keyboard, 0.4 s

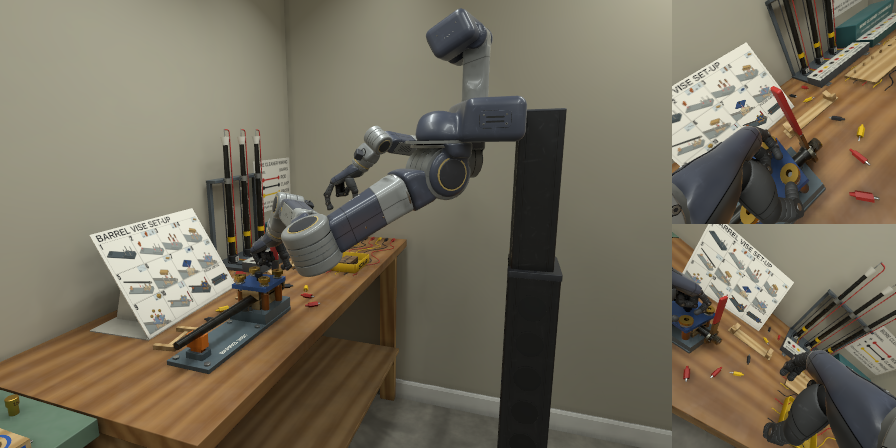R 17 225 1398, 0 100 1, -93 0 37, 69, tips 15 5 125, 24 89 126, 6 89 126, -10 40 66, -21 39 59. L -176 369 1192, 13 97 18, 80 1 -60, 22, tips 21 -20 108, 17 -71 108, 7 -45 63, -10 -42 56, -22 -41 51. Base. Camera 501, 0 20 98, 100 2 0

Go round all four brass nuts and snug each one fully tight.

L> a65 r10 s25 i7 q20 l3 z5 thumb -3 0 -1 index 0 -2 0 middle 0 0 9 ring 0 0 5 little 0 1 6
